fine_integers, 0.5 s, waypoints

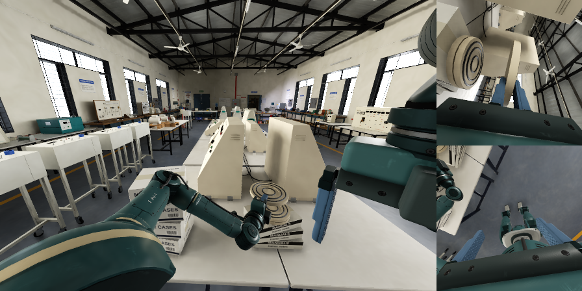R 287 28 543, 0 0 -100, 0 -100 0, 110. L 600 323 297, 96 26 0, 0 0 100, 17. Camera 93 69 699, 65 70 -29, 73 -68 0
28737,2787,54312,-31413,-11,-5,11000,59966,32288,29668,10773,14037,14048,1677

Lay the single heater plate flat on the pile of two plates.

28685,2762,54321,-31407,-11,1,11000,61382,28478,25811,9946,14906,15053,0
